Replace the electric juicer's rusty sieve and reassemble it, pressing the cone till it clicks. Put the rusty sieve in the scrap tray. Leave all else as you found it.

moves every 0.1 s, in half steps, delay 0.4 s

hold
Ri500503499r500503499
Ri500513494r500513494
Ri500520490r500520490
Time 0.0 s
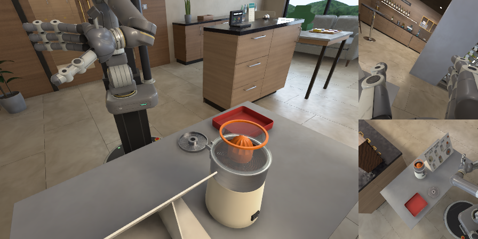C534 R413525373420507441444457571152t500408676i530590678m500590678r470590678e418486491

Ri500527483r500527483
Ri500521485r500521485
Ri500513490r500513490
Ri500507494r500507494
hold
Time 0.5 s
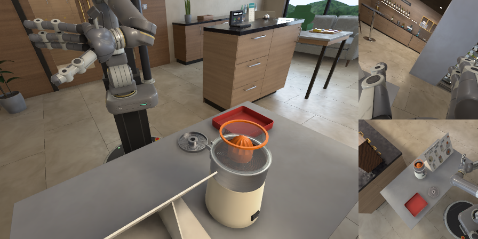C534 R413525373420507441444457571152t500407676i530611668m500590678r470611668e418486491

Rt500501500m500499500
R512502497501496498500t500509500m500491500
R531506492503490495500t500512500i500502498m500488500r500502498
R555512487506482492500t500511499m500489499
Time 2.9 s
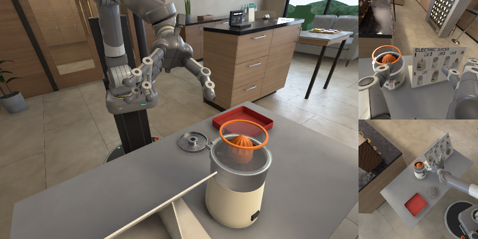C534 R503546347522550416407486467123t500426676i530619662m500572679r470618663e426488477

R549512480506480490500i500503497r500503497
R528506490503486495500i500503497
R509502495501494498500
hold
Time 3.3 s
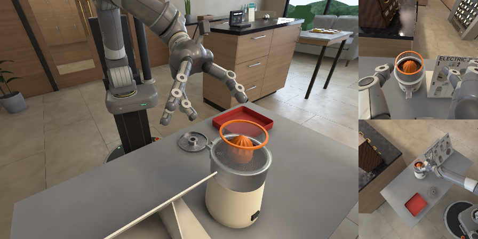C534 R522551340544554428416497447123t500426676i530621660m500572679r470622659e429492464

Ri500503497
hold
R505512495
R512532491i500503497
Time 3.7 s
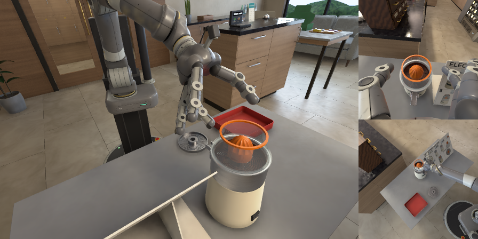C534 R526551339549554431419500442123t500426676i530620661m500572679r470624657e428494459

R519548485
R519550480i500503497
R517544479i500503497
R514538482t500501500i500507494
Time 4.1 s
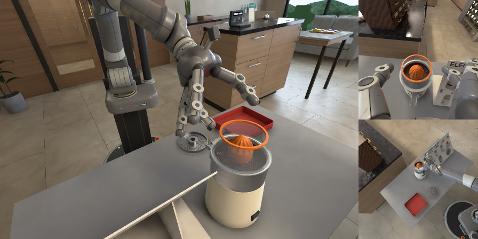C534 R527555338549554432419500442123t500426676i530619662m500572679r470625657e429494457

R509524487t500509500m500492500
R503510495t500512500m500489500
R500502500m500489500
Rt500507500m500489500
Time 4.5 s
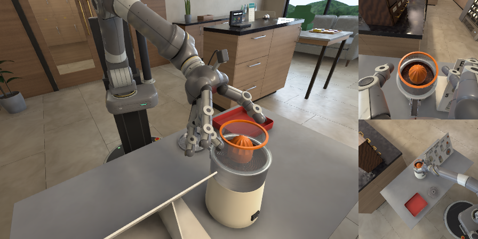C534 R531565334549554432419500441123t500426676i530618663m500572679r470625657e435498452

Rm500489500
Rt500494500m500500499
Rt500501501i500498501m500492500r500497503
R500486500t500508501i500495505m500483500r500493506
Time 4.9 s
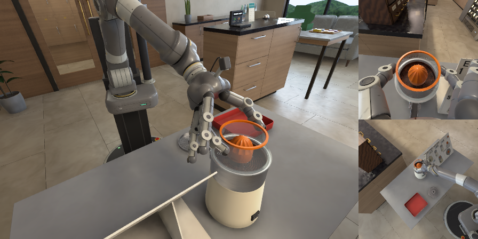C534 R532566333549554432419500442101t500436676i530624657m500561678r470625657e436498452

R500462500t500513501i500492507m500477499r500493506
R505436505i500492506r500492506
R513418509500498500500t500518499i500492506m500475497r500492506e477494500
R530420517500496500500i500493505r500492506
R546440525500496500500i500493505r500492505
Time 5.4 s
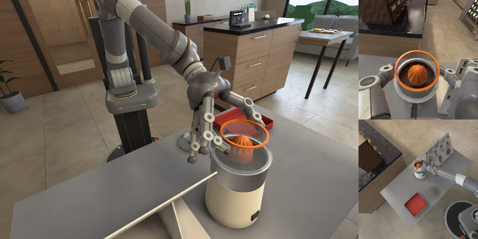C534 R532564333549554432419500442099t500435677i530619662m500556678r470620661e435498452

R569470539500496500500i500494504m500474497r500492505
R582494548500496500500i500497502r500492505
R585512551498494501500r500492504
R585524551498494499500
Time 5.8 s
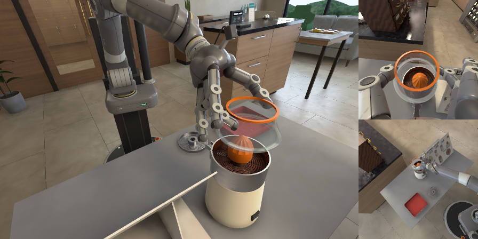C534 R536548336550554432420500440097t500436676i530610669m500556678r470611668e433497452

R580534551499494498500
R578540549500494500500i500499500r500495502
R575546548500494500500e543520499
R573552548500492500500i500498501
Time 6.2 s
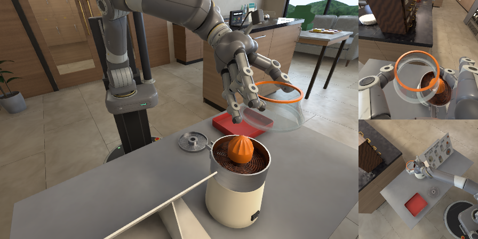C534 R554548346553554434422500437097t500436676i530606671m500556678r470600674e443499454

R568556545499492498500i500495502
R568560545499492498500
R562570543500492500500i500495502
R553576535500494500500i500495502
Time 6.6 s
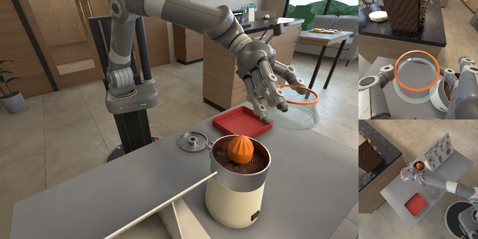C534 R572558357556554437425500433097t500436676i530605672m500556678r470595676e453504454

R541582530500494500500
R530590525500494500500
R514584515499494498500
R504568505
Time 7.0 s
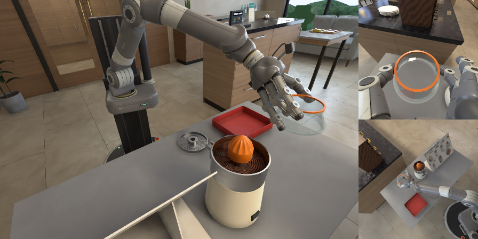C534 R587572367560554441429500429097t500436676i530599674m500556678r470595676e464509456

R498556501500496500500
R496558499
R495564497500498500500
R496566501e560546552
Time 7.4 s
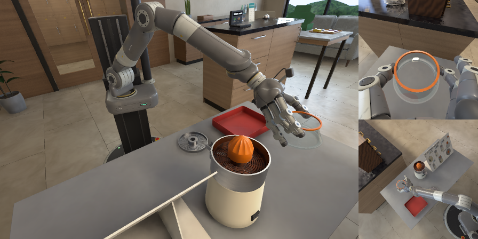C534 R593591371563553443433500426097t500436676i530596675m500556678r470595676e475515462

R495558497498498501500e543540530
R496546495e528532513
R500536500e521524507
R500528500i500499501m500475497e516518504
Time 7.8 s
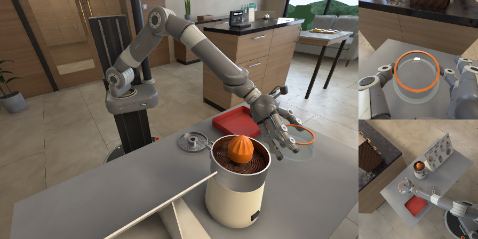C534 R592605371564554445435500424097t500436676i530596676m500556678r470595676e487522471

R499520502t500508501i500499500m500488500e509510502
R498510501t500499500i500500499m500500501e501504498
Rt500499500i500501500m500502500e499500498
Rt500498500i500501500m500503500
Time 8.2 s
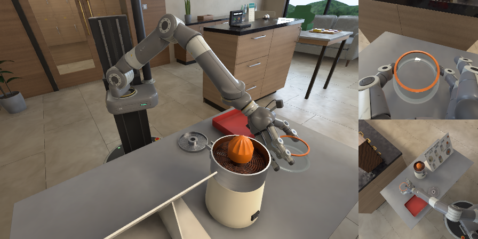C534 R592615371564554445435500424097t500436676i530596676m500556678r470595676e492528473

Rt500497501m500503500
Rt500490501i500509495m500511500r500510495
Rt500489501i500517491m500513500r500519489
Rt500493500i500517490r500520488
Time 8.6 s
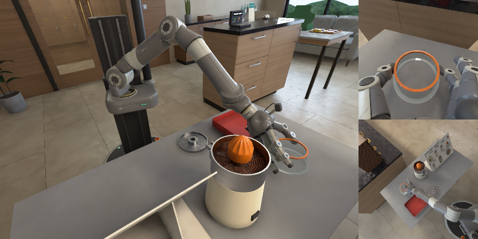C534 R591617371564554445435500424101t500434676i530596675m500559679r470595676e492528473

R495486504t500498499i500516489r500518488
R488466509t500502499i500512490r500511492e475466499
R481440520501504502500i500509493r500507494e456444498
R474420526502506506500t500500499i500506495r500504496
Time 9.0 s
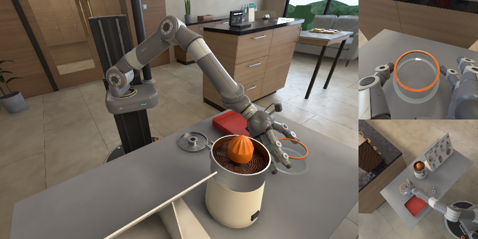C534 R591617371564554445435500424123t500424677i530609669m500570679r470608669e492528473

R472410533502508508500t500507500m500492499
R473404537501510510500t500512500m500490499
R470406533501510510500i500501499m500489499
R458408520501512510500t500508500m500488500
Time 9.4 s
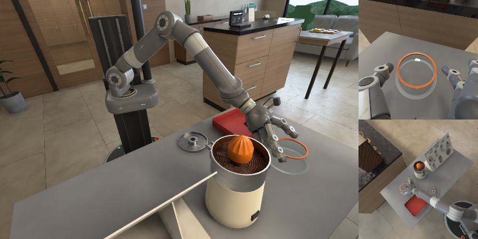C534 R588608374563554444434499425124t500425676i530624658m500572679r470622659e483518474

R443416497501512510500t500505500m500487500
R434424479503510510500t500506500m500488500
R427438462502508508500t500507500m500495500
R424446450502506508500t500509500m500497500
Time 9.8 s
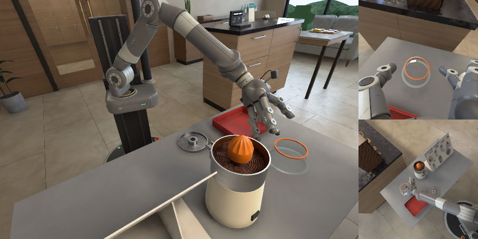C534 R581587381555558440429495430103t500435676i530623659m500561678r470624657e470505478

R424456444502506506500t500509500
R424462436501506504500t500499500m500497500
R424468436501504504500t500504500i500499500m500489499r500497503
R423470432501504504500t500501500i500502498m500499500r500501500
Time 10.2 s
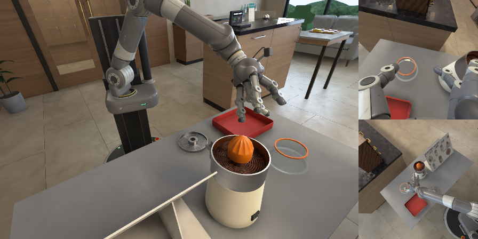C534 R566572375547562437424491435085t500441676i530623659m500549678r470624657e457498475

R425476429t500509500i500501499m500492500r500497503
R427480429501502502500t500504500i500505496m500505501r500501499
R430484432
R437488436
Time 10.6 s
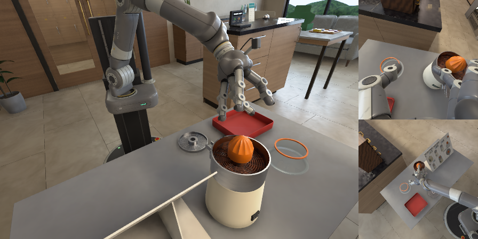C534 R549564362543564436422489438074t500446676i530620661m500543677r470623658e448495470

R453496449
R474508466
R491510482
R498504494498502501500
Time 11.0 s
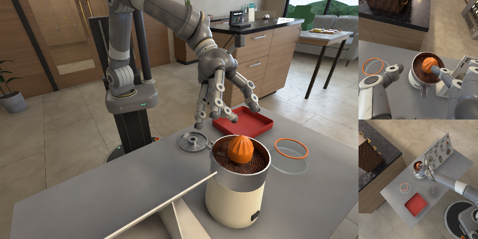C534 R533559346541564435422488439072t500450676i530624658m500546678r470624657e442495464

R500500500
R501498502500500500500
hold
hold
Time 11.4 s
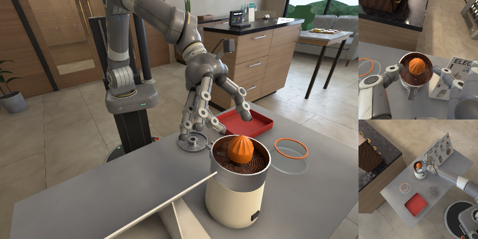C534 R528561339541564435422488439073t500450676i530624657m500547678r470625657e441495461

R502504499
R506518492
R512534484
R515546479e517518472
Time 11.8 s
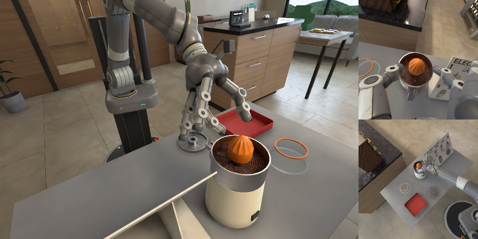C534 R528560340540564435421488439073t500450676i530624657m500547678r470625657e441495461

R515546477e517520470
R511540480e516518477
R509532487t500504500m500496500e514514484
R504518493t500512500m500488500e508508492
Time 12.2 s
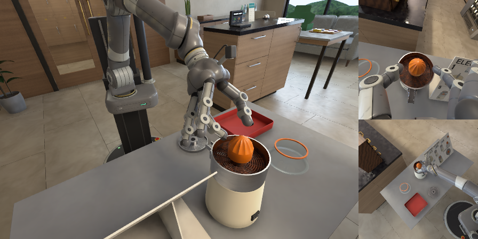C534 R530566337540564435421488439073t500450676i530624657m500547678r470625657e444498457

R501506498t500512500m500488500e503502497
Rt500512500m500488500e502500499
R501500502t500508500m500499500
Rt500507498i500499501m500486496r500498502
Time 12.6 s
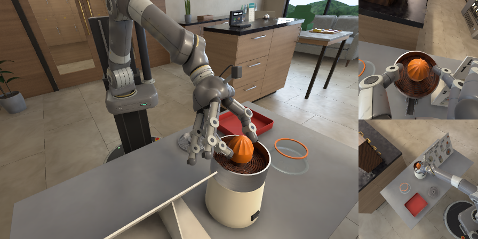C534 R532574333540564435421488439070t500452676i530624657m500545678r470625657e447501453

Rt500518495i500495504m500467489r500493506
R500498500t500528489i500492507m500451479r500493506
R501488502t500529489i500493506r500492506
R501476502t500531489i500492506m500451479r500492506
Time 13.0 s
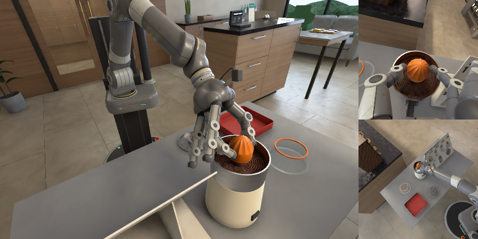C534 R532574333540564435421488439053t500462676i530624657m500539679r470625657e447501454

R499458502498500501500i500492506r500492506
R496456507i500493505r500492505
R490470524i500493505r500492505
R482478547i500495503r500492505
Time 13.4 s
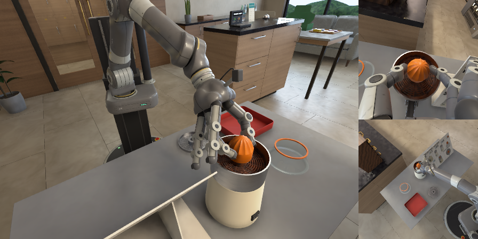C534 R532574333540565435421488440050t500464675i530617664m500536678r470616664e447501454

R471488574i500498501r500492505
R464498589500502500500
R464510595i500497501r500496502
R465524593501502502500
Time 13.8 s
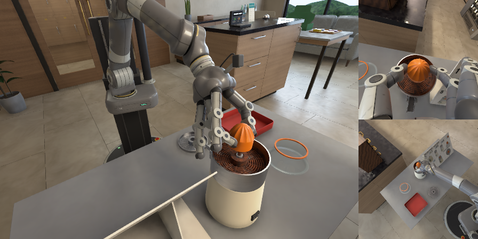C534 R531566337540564435421488440049t500464675i530608670m500536678r470606671e443497460

R469542583502504501500i500495503
R473558576502504501500i500494503r500498501
R480566555
R487566537501502502500
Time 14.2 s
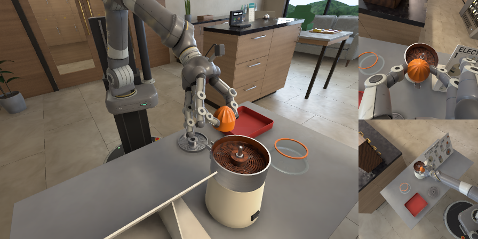C534 R523566357540563434421488440049t500464675i530604672m500536678r470599675e435490476

R493562527i500497501
R497544518500502500500e517502502
R498526507
R498520499502502499500
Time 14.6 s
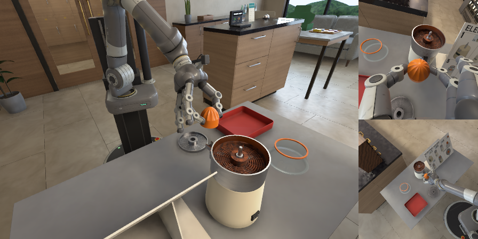C534 R518579371538564433420487442049t500464675i530598675m500536678r470597676e434489482

R501520502502502501500e522506506
R501520502e528506513
R501524504e538508519
R496526501e552514529
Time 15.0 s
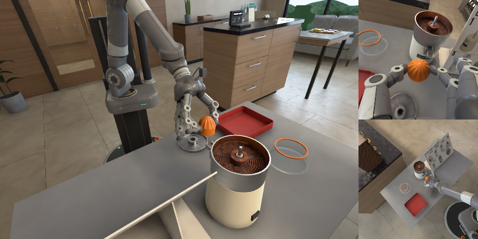C534 R517587374538564433419487443049t500464675i530595676m500536678r470597676e437489483

R499516502e557518540
R501510502498502501500e552518540
R500512500e546520531
R502520499e549524526
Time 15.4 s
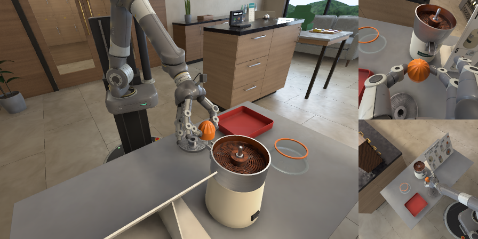C534 R517593374537565433419487443049t500464675i530595676m500536678r470597676e446491487

R503538497500502500500e574538527
R504560493e592554525
R504570491498502501500e589560513
R500576492498504499500e579558499
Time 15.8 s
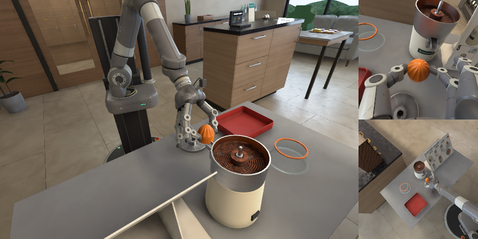C534 R517596375536565433418487444049t500464675i530595676m500536678r470597676e457496494

R500578494e568552490
R501566498e549542489
R500546500e528528490
R499530502
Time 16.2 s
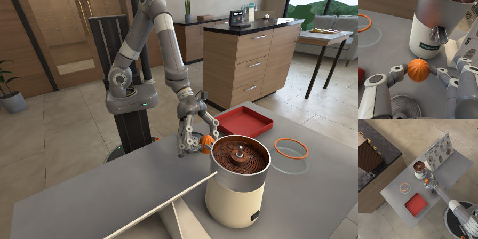C534 R518609373535564432417487445049t500464675i530595676m500536678r470597676e476508497

R499524502t500522494i500499500m500464488
R498514501t500506499i500499500m500489498e504504491
Rt500499500i500501500m500501500
R500504500t500498500i500501500m500502500
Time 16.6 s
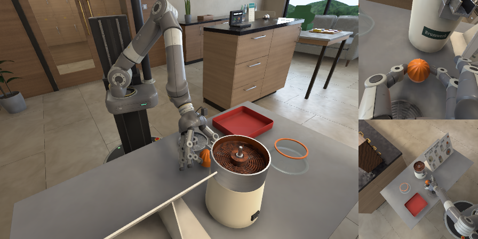C534 R518623372535564431417487446049t500464675i530595676m500536678r470597676e484515495

Rt500497500m500502500
Rt500496500i500502499m500503500r500502499
Rt500488500i500515492m500510500r500514492
Rt500490500i500517490r500520487
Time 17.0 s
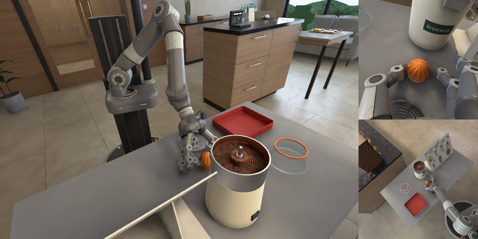C534 R518625372535564431417487446053t500462675i530596676m500538678r470597676e484516493

Ri500516490m500505499r500520487
Ri500515489r500514489
R498494501i500512491r500508493
R494476508r500505496e470470498
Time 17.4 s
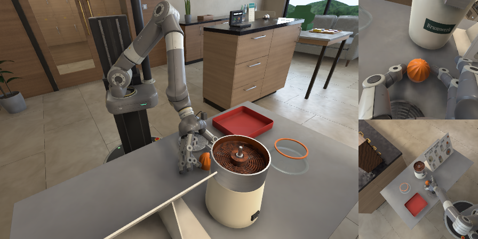C534 R518625373535564431417487446067t500455676i530604672m500545678r470605672e485516493

R490454517502502501500i500503497
R491430519508508500500i500501499m500500501
R494414516512514499500t500505501m500495501
R496406507515518500500i500501499m500490500
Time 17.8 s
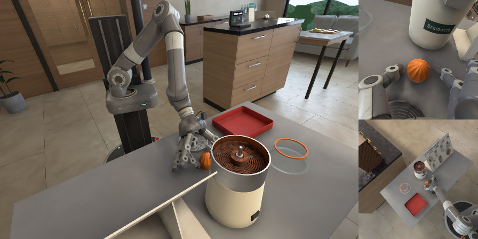C534 R518624373535564431417487446074t500451675i530623659m500548678r470622659e482513493

R499404498515518502500t500505500m500495500
R505400482515518502500t500505500m500495500
R510398470516520500500t500505500m500497500
R517404458516520500500t500503499m500495499
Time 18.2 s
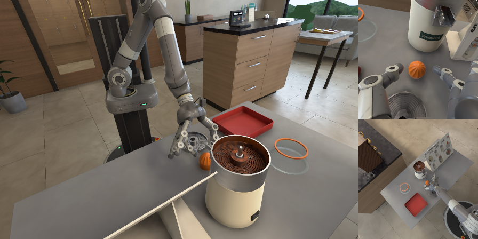C534 R516608377530568433413491452069t500452676i530624657m500545678r470625657e460497492

R522414444516518500500t500511498i500495504m500483496r500497502
R528428430515514500500t500503500i500500501m500496500r500500499
R530440421510512499500t500500501i500501499m500504501
R534456414508510500500t500497501r500503498
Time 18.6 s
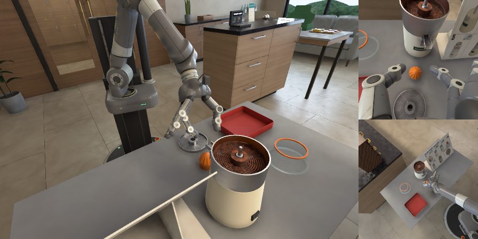C534 R518586372520576438407496464057t500458676i530624657m500539678r470624657e447492484

R535470407506508498500
R534484406504506499500
R531494410504506499500
R527506432
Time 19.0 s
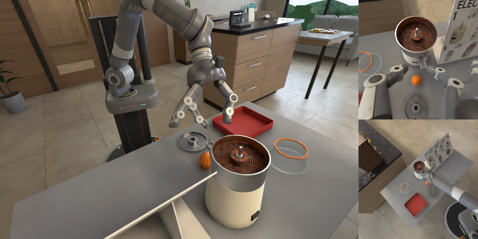C534 R524571357514582444403499474049t500462676i530623658m500534678r470624657e458499471

R517516456
R507522479
R502528493
R502520499
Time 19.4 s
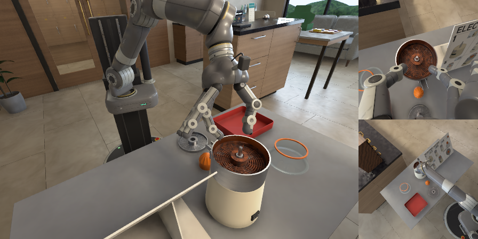C534 R531569337510584447402499480053t500461676i530624657m500537678r470624657e469513454

hold
hold
hold
R498512501
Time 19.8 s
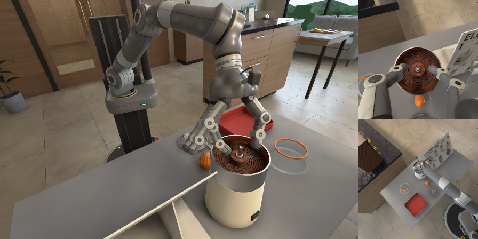C534 R533575333511584447402500480053t500461676i530624657m500537678r470624657e470516452

R498524501
R500526500502502499500
R500522500t500504500m500496500
R498514501t500512500m500489500
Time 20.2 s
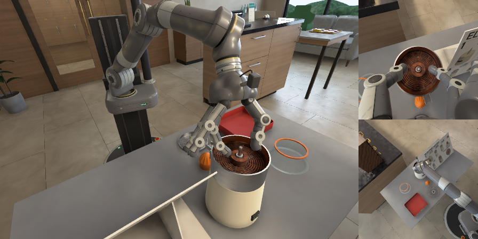C534 R533575333511584446402500479053t500461676i530624657m500537678r470624657e470515452

Rt500512500m500489500
R500500500t500512500m500489500
Rt500502499i500499501m500496499
Rt500506497i500495504m500486495r500497503
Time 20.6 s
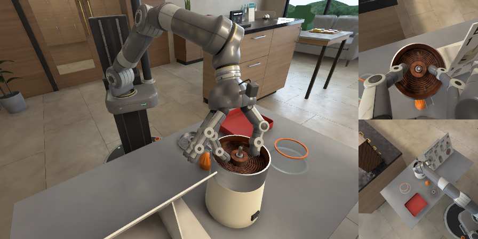C534 R532580333511584447402500480049t500463676i530624657m500535678r470624657e471516452

Rt500512495i500493506m500478492r500492506
R500498500t500513495i500492506r500490508
R500484500t500516495i500492506m500478493r500492506
R500468500t500515496i500492506r500492506
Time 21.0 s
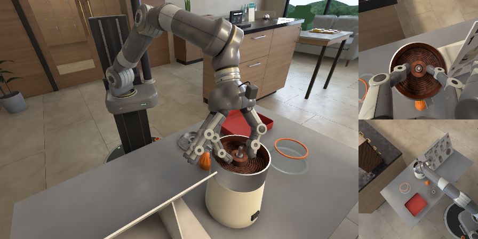C534 R533581333511584447402500480038t500469677i530624658m500530679r470624658e471516452

R498452501i500492505r500492505
R499444502i500492505r500492505
R501448504500498500500i500492505r500492505
R503454512500496500500i500492505r500492505
